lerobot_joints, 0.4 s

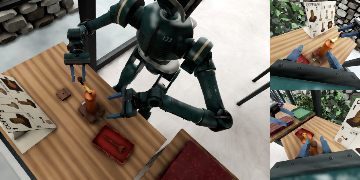R joints 25 42 -12 125 -112 67 -7, 483 -151 1014, 58 66 -48, 75 -66 1, 35. L joints 79 49 -74 118 -108 48 19, 498 53 1032, 49 -65 -59, -79 -61 1, 80. Torso joints 363. Base. Camera 769 242 1754, -49 -19 -85, -60 78 17
{"right_j1.pos": 25.4, "right_j2.pos": 41.9, "right_j3.pos": -12.5, "right_j4.pos": 124.7, "right_j5.pos": -112.4, "right_j6.pos": 67.2, "right_j7.pos": -7.3, "right_grip.pos": 32, "left_j1.pos": 79.0, "left_j2.pos": 49.4, "left_j3.pos": -73.8, "left_j4.pos": 117.7, "left_j5.pos": -108.0, "left_j6.pos": 48.0, "left_j7.pos": 19.4, "left_grip.pos": 73, "t1.pos": 362.8, "forward.pos": 0.0, "left.pos": 0.0, "turn_left.pos": 0.0}

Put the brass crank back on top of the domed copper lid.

{"right_j1.pos": 25.5, "right_j2.pos": 42.4, "right_j3.pos": -11.9, "right_j4.pos": 125.2, "right_j5.pos": -111.7, "right_j6.pos": 67.6, "right_j7.pos": -7.0, "right_grip.pos": 40, "left_j1.pos": 79.0, "left_j2.pos": 49.4, "left_j3.pos": -73.8, "left_j4.pos": 117.8, "left_j5.pos": -108.1, "left_j6.pos": 48.0, "left_j7.pos": 19.4, "left_grip.pos": 73, "t1.pos": 362.8, "forward.pos": 0.0, "left.pos": 0.0, "turn_left.pos": 0.0}
